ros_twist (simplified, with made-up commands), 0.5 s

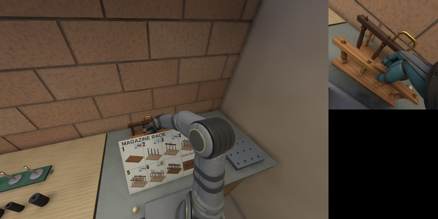R 512 87 142, -7 19 -98, 100 1 -7, 19, tips 12 25 104, 19 56 105, 5 56 105. Base. Camera 23 135 719, 76 -22 -61, -28 -96 0

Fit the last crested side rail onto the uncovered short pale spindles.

twist: {linear: {x: 0.000, y: 0.000, z: 0.000}, angular: {x: 0.00, y: 0.00, z: 0.00}}
gripper: {position: 0.025}
thumb: {thumb_x: -0.002, thumb_y: -0.036, thumb_z: 0.008}
index: {index_x: 0.002, index_y: 0.021, index_z: 0.004}
middle: {middle_x: 0.001, middle_y: 0.020, middle_z: 0.005}
cmd_vel: {linear: {x: 0.000, y: 0.000}, angular: {z: 0.000}}
